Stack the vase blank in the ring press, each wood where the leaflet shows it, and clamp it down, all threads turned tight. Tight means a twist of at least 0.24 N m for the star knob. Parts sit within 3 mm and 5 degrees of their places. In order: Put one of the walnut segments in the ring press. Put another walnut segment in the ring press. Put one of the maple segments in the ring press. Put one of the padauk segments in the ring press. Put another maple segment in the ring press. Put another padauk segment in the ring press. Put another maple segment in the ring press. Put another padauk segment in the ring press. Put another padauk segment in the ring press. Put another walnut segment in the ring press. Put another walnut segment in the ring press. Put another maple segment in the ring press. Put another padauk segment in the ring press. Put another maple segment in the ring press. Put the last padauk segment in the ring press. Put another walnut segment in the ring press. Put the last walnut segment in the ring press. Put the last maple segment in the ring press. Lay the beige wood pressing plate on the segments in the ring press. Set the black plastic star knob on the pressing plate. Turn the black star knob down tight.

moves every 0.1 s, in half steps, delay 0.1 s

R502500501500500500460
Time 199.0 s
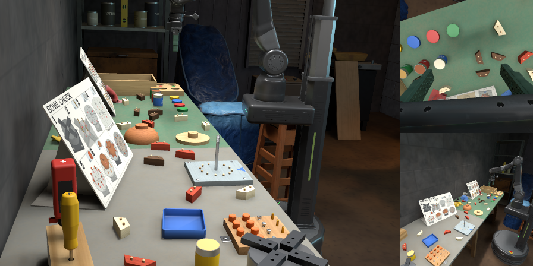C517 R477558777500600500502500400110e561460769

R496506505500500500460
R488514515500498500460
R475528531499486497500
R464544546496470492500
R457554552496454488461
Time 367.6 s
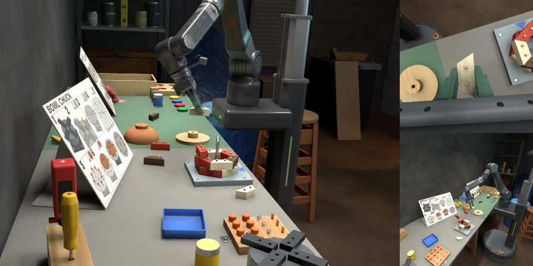C517 R509592622549587497494500400025e525481678

R524480377500522500500
R522482376498522499500
R522486376498522499500
R521500378497518501500
R522520383497514501500
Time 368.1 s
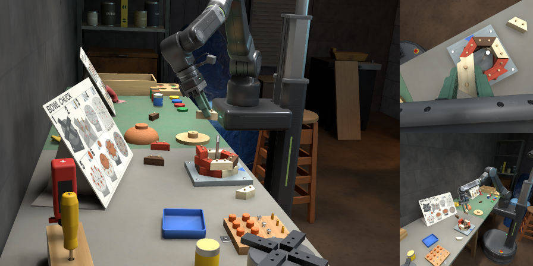C517 R515588584548587488474500403025e528493664

R517548403498510499500
R512566433498508499500
R505562464
R503544488499502502500
R499522497
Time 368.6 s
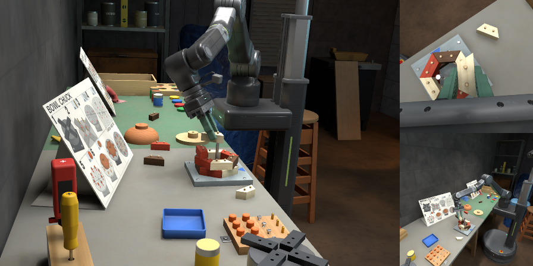C517 R518601568548587485469500405025e528508652

R499506502
hold
R501500503
R501502503
R502516504
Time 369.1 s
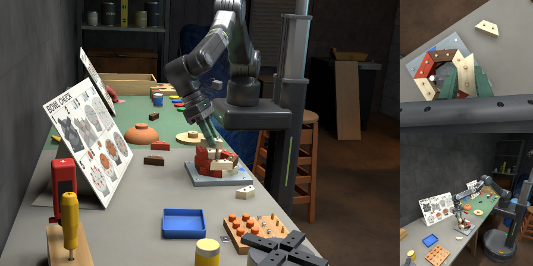C517 R518603568547587485469500405025e528509652

R502528504
R503534506500502500500
R502534508
R503526506
R502518504
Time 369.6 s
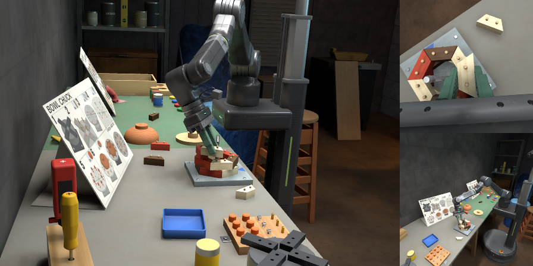C517 R518612569547587484468500405025e527512650

R501514503
R501516503
hold
hold
hold
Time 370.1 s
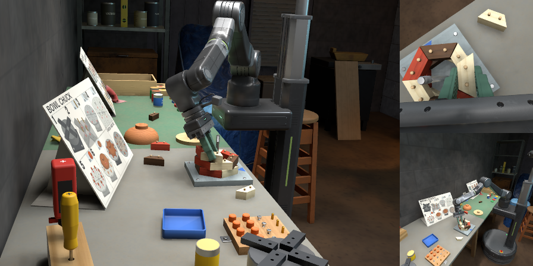C517 R518614569547587484468500405025e527513649

R501502503500500500512
R499500502
hold
hold
hold
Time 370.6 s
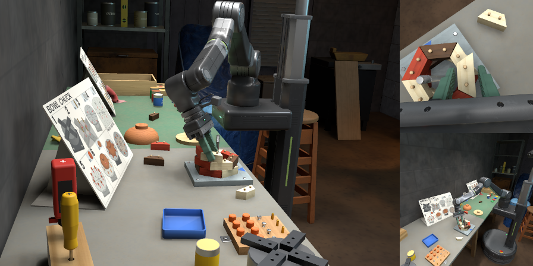C517 R518614569547587484468501405037e527513649

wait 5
R501496503
hold
hold
hold
R501480503
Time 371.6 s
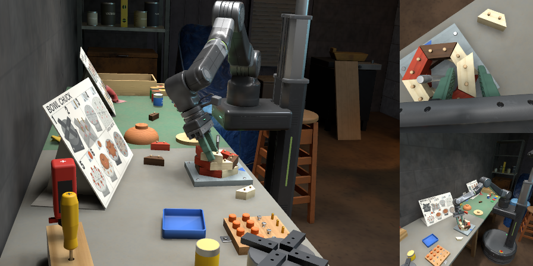C517 R518614569547587484468500405037e527513650

R501456503
R499422506499498502500
R494398515501496503500
R479394536501492505500
R462414561502488508500
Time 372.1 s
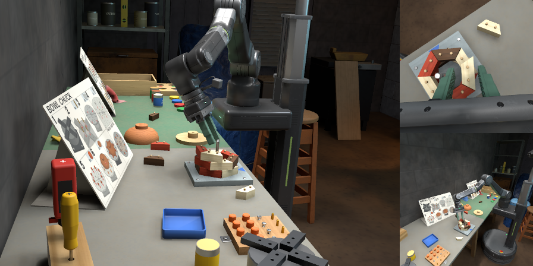C517 R516593573546588486471500404037e528501657

R446454589503486511500
R434496605503484511519
R429526609503484511500
R428544606503484511500
R431552606504484514500
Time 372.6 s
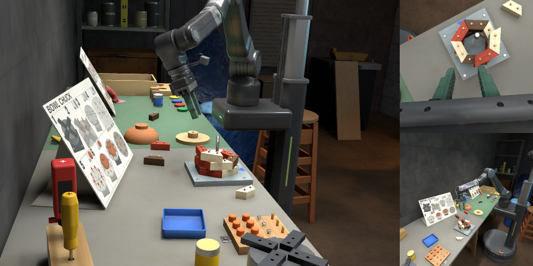C517 R498592600538592494485499401037e522489669

R431556606504484514500
R431554606502482513500
R432552604500484512500
R437550600500488512500
R442546591501490510500
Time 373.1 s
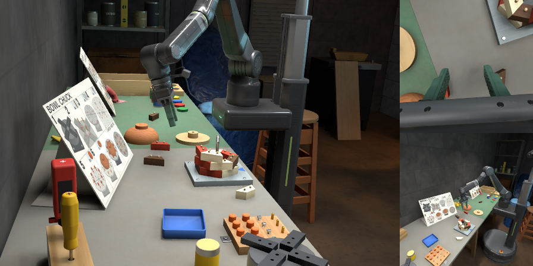C517 R480607629528596499499499400056e513488677

R458534568
R476520541
R489508519
hold
R501498503
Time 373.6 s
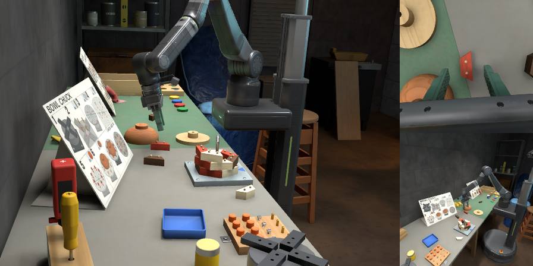C517 R473613639526597500502500400056e508488679

hold
R501500503500500500492
R501516503
R502536504
R503558502
R503570502
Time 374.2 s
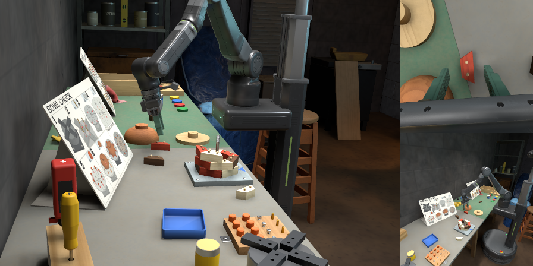C517 R473620639526597501502500400048e506493676

R503558502
R502538504
R501516503
R502504501
R502498501
